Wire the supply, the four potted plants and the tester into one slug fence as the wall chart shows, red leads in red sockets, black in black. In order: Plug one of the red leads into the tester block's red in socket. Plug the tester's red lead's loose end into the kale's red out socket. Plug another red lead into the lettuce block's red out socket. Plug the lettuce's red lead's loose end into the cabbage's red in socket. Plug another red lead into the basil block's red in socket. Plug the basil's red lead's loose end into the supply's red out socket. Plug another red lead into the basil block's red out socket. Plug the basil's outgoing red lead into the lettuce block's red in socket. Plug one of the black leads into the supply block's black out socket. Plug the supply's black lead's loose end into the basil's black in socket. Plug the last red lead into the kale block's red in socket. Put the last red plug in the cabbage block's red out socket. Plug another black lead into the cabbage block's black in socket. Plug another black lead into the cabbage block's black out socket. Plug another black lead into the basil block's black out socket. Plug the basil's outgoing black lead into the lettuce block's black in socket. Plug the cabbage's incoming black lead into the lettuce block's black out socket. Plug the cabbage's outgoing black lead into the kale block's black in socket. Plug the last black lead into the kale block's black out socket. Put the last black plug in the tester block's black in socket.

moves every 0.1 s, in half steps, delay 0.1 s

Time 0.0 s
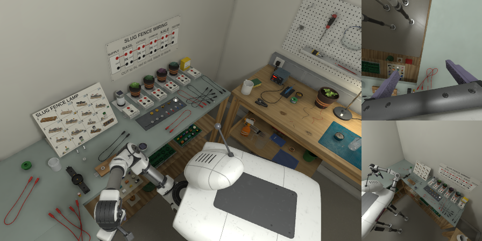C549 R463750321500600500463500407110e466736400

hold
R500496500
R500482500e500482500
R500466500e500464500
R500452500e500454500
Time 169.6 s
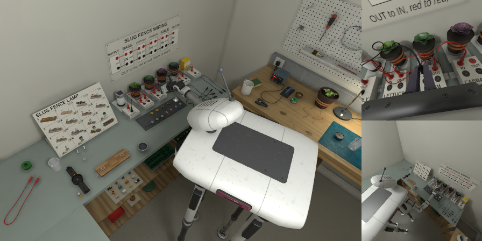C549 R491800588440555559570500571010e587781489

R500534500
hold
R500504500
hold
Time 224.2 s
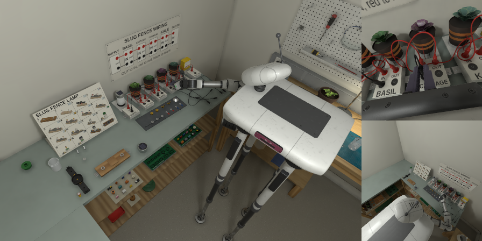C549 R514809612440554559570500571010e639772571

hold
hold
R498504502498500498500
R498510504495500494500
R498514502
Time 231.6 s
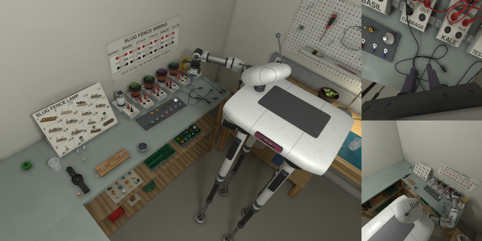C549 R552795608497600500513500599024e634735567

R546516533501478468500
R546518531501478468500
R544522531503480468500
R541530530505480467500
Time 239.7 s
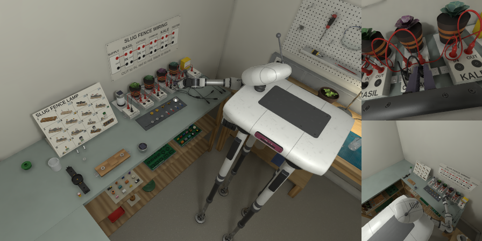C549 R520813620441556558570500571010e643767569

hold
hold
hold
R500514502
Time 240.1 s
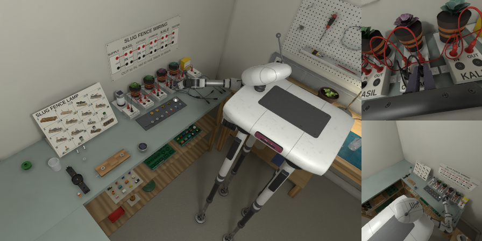C549 R520814620441556558570500571010e643768569

R500524502
R500528502
R498530502
hold
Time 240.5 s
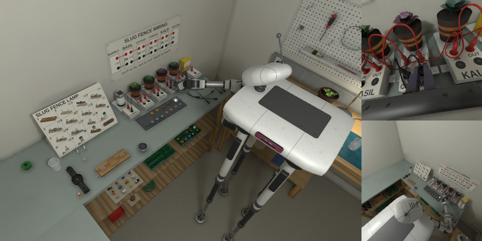C549 R520816620440555558570500572010e643771569

R500520502
R500512502e498488502
R500502502e498482502
R500498502e498482502
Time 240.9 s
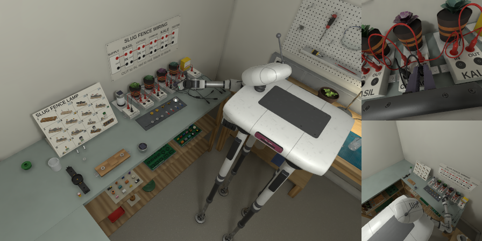C549 R520816620440555558570500572010e643771569

R500496502
hold
hold
R500496502502500500514
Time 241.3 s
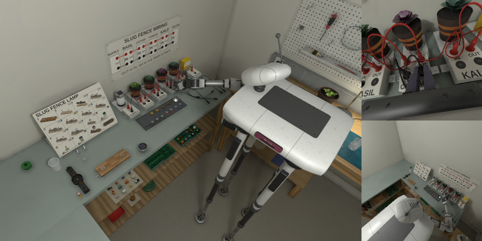C549 R520816620441557557570501571010e643768570

hold
hold
hold
hold
hold
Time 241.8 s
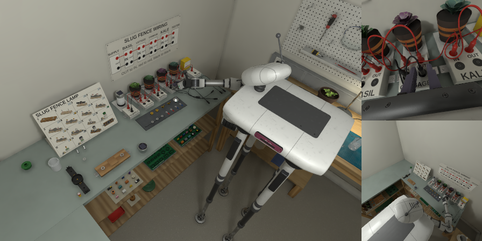C549 R521815620441557558570500571024e643768570

R502500498
R509492489
R520480480
R539464466498500500500
R551448452496500496500e547444473
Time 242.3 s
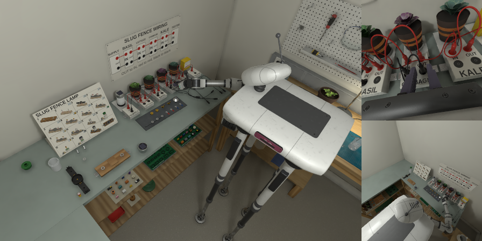C549 R522813618441556558570500571024e645767568

R556432446491500491500e545406467
R558426445486500483500
R567434448482500480500
R578444455480500480500
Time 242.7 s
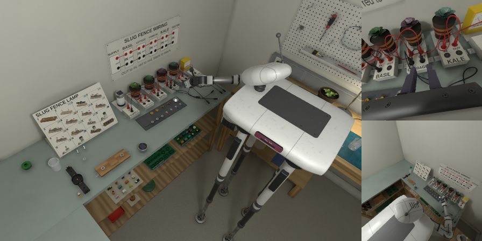C549 R534800607445563555570500571024e654750561

R593466466480500480500e556460440
R602486473480498480500e562492441
R607504480480498480500e558500441
R609512484480500478500e552494442
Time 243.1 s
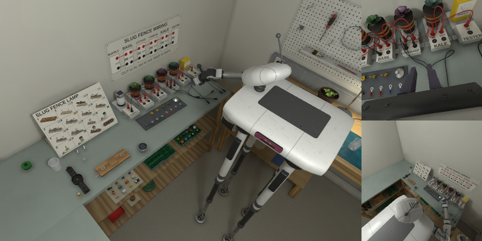C549 R552792599454577545570500571024e666739549

R605514485480500478500e544494445
R597514487482500480500e535494452
R576510492484498484500e519492468
R550506495486500485500
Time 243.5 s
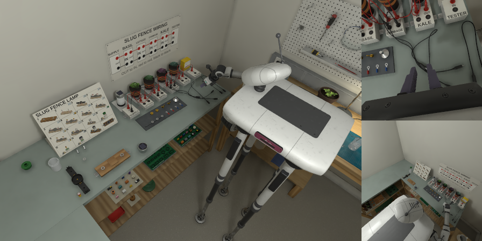C549 R574795595466588533570500571024e675738537

R524504497491500491500
hold
hold
hold
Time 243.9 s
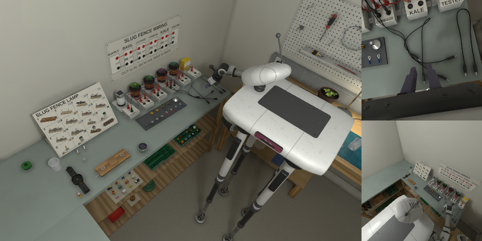C549 R581796594472592527570500572024e676737535

hold
hold
hold
R498500500
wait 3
R502504498493500493500
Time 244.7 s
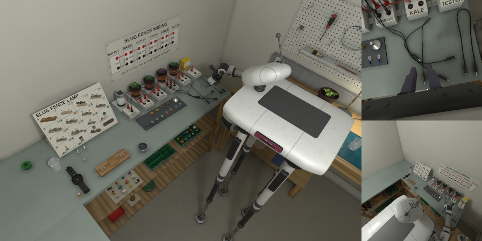C549 R580796595472592527570500571024e676737535

R502508496486502483500e477500533
R503514492479502476500e467508548
R505520489475502475500e457500551
R507522487471502473500e451486548
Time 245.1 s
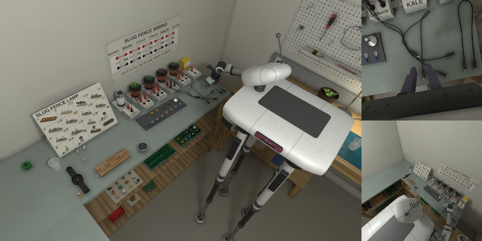C549 R581797594481596519571500571024e672737541

R506522485471502471500e453500549
R506524485473502471500e451520554
R507524487473502471500e451516550
R508524485473502471500
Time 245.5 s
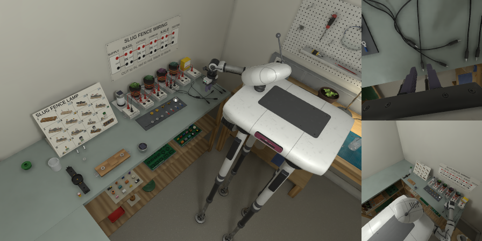C549 R582802591501600498572500570024e662738552

R508524485473502473500
R508524485473502473500
R508524485471502473500e443498534
R506524485473502473500e441500533
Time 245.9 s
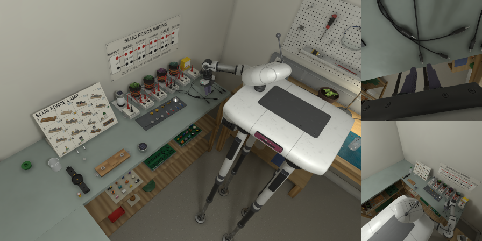C549 R584807587520595478573500569024e651739560

R507520487475502475500
R505516489482500482500
R503510494491500491500
R502504496496500496500
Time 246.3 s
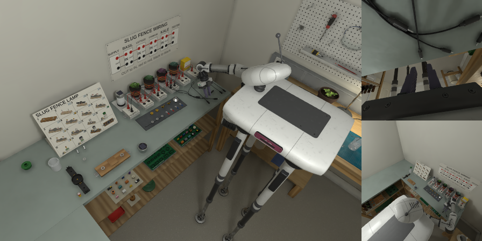C549 R585812585535585461574500568024e641740566

hold
hold
R504526500500504500500
R506550497500508500500
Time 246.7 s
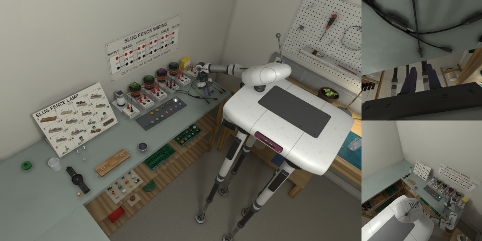C549 R585812584537584459574500568024e640741567

R506560497500508500500
R504556500502506500500
R502542500
R500526500500502502500
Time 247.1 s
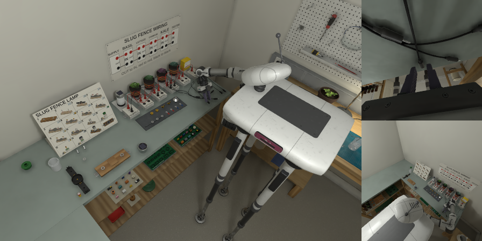C549 R586823584535584458577500564024e641746568

R500512500
R500508500500500500476
R500508500500500500500
hold
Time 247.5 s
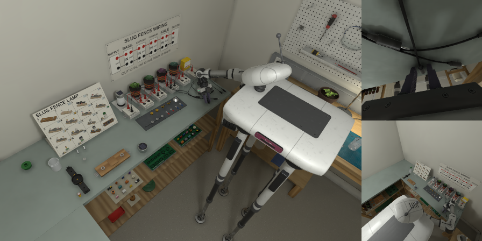C549 R586826584535584458578500563024e641748568

hold
hold
hold
R498506498
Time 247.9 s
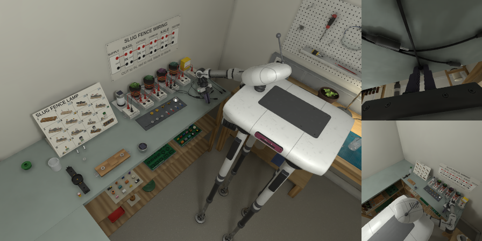C549 R587826584535584458578500563010e641748568

R498496498
R498478500500500502500
R501448512507500507500
R503424528516498514500
R507416542522498520500
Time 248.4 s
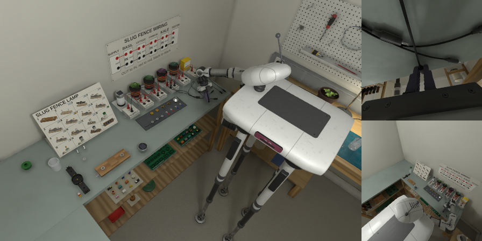C549 R586821585533585459578500563010e642745567

R506416554527498523500
R507418562529498523500
R507420564529498525500
R509422563529498525500
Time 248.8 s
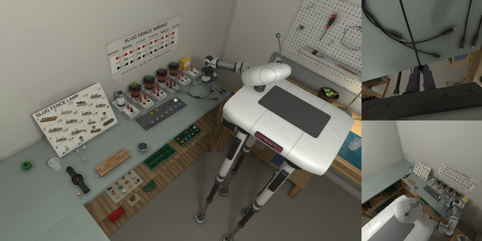C549 R588803596519595477576500564010e650735559

R507420562529496525500e537500474
R506416556529496525500e538516480
R505414550527498525500e536512478
R505410546527498525500
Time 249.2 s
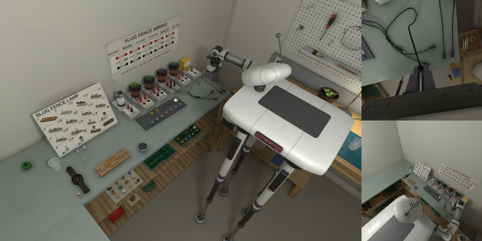C549 R589786608502600498575500566010e658734553

R503408542527498525500
R502406536529498527500
R501404530529498527500
R501402524527498527500
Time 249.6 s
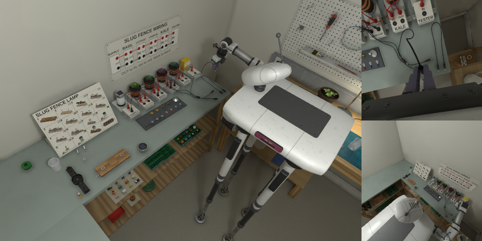C549 R590766617483597518574500568010e664733548

R500402520527496525500
R500402518527498525500
R500400516527498527500
R500400516527498529500
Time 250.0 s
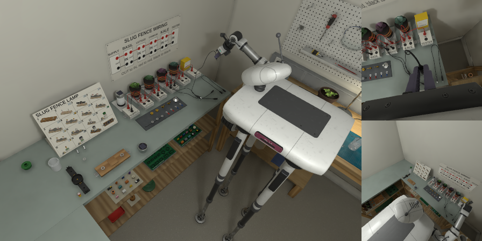C549 R590745621466587536572500569010e668733543

R500402516527496527500
R500406516527496527500
R500412514527498527500
R501432510523498524500
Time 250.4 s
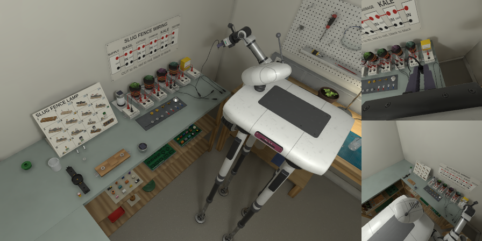C549 R590725625449570551571500571010e671735541

R501456508518498520500
R500480504
R498494502504500504500
R498500500
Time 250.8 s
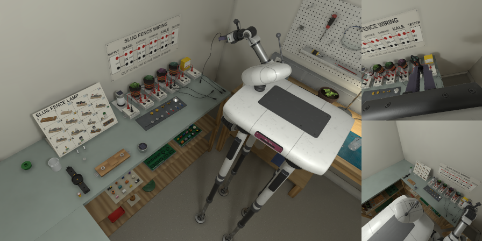C549 R591714626440555558570500572010e673738540

hold
hold
hold
hold
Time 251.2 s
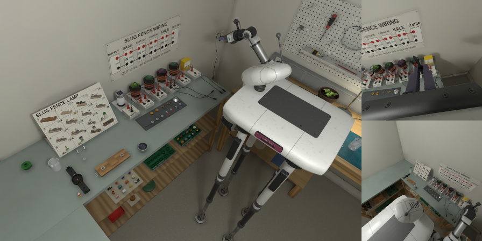C549 R590714627440554559570500571010e673739540

hold
hold
hold
hold
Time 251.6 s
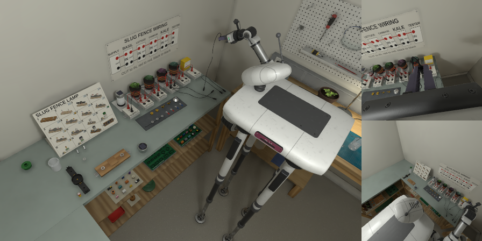C549 R590714627440555559570500571010e673739540

hold
hold
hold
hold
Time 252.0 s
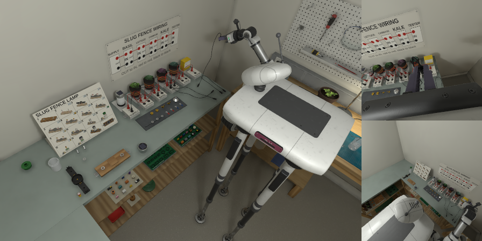C549 R590714627440555559570500571010e673739540

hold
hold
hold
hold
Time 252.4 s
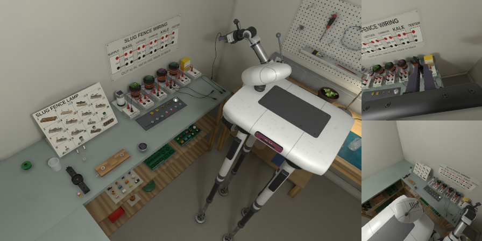C549 R590714627440555559570500571010e673739540

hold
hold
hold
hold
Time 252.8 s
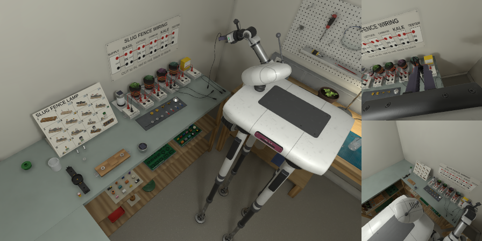C549 R590714627440555559570500571010e673739540

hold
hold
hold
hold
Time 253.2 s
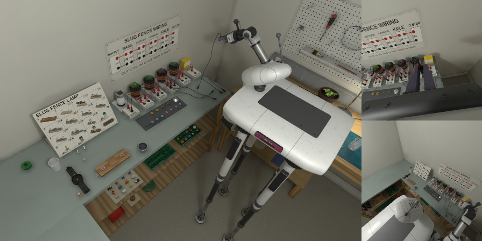C549 R590714627440555559570500571010e673739540

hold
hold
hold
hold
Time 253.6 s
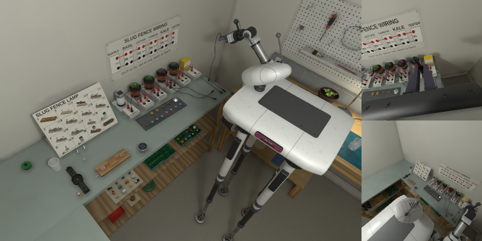C549 R590714627440555559570500571010e673739540

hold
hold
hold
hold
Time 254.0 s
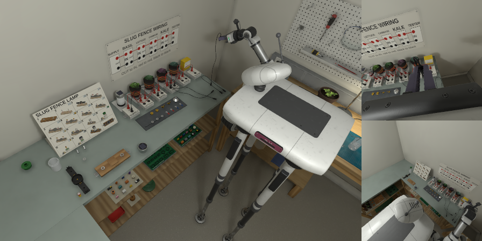C549 R590714627440555559570500571010e673739540

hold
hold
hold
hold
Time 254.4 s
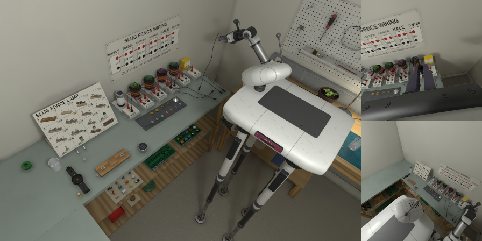C549 R590714627440555559570500571010e673739540

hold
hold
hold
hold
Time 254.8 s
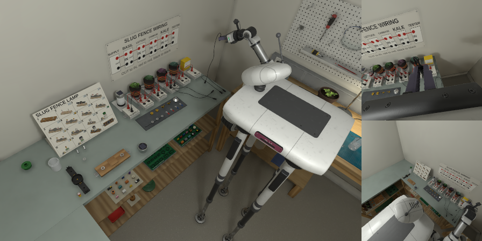C549 R590714627440555559570500571010e673739540

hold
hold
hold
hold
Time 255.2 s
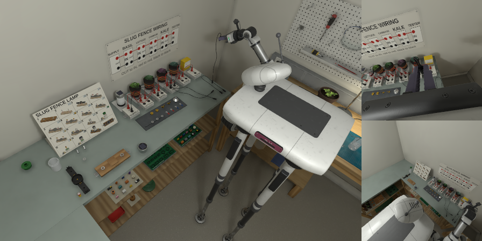C549 R590714627440555559570500571010e673739540

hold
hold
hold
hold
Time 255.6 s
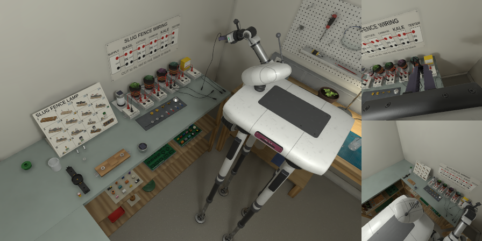C549 R590714627440555559570500571010e673739540

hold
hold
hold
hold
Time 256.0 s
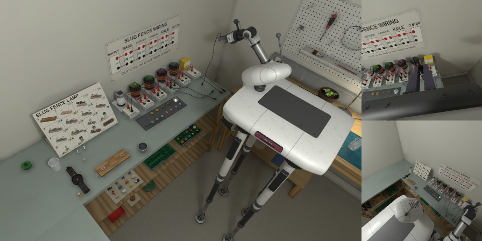C549 R590714627440555559570500571010e673739540

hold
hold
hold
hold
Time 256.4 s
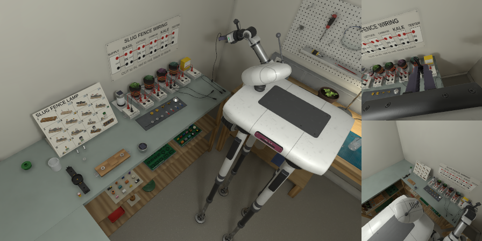C549 R590714627440555559570500571010e673739540

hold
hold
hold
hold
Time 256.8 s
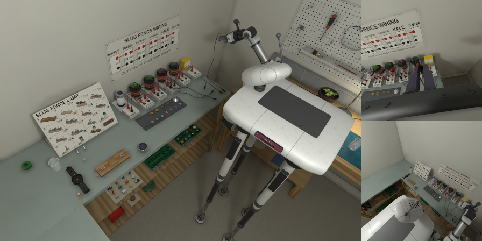C549 R590714627440555559570500571010e673739540

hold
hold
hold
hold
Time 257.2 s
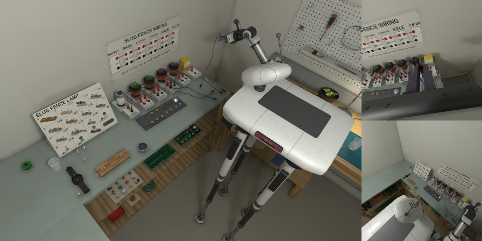C549 R590714627440555559570500571010e673739540

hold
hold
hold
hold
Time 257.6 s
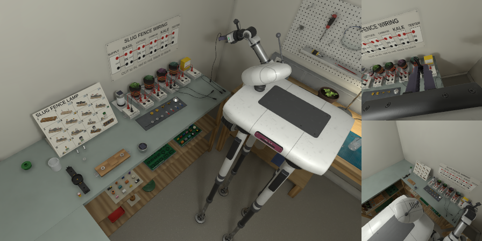C549 R590714627440555559570500571010e673739540

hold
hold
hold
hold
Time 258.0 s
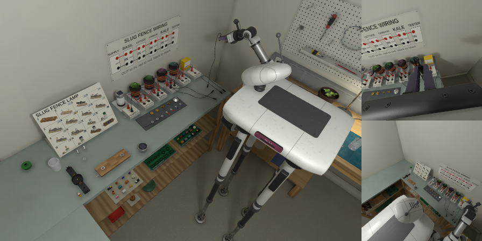C549 R590714627440555559570500571010e673739540

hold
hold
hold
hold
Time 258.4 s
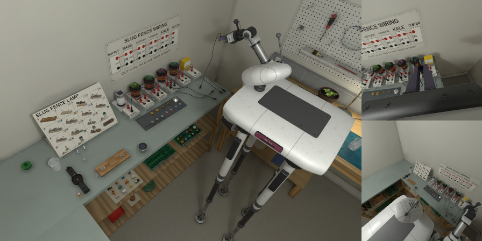C549 R590714627440555559570500571010e673739540

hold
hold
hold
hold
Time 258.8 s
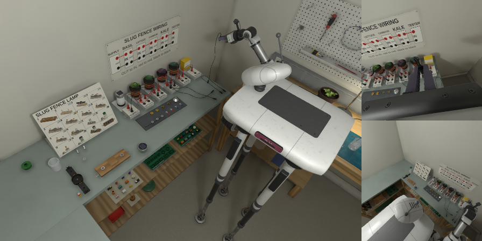C549 R590714627440555559570500571010e673739540

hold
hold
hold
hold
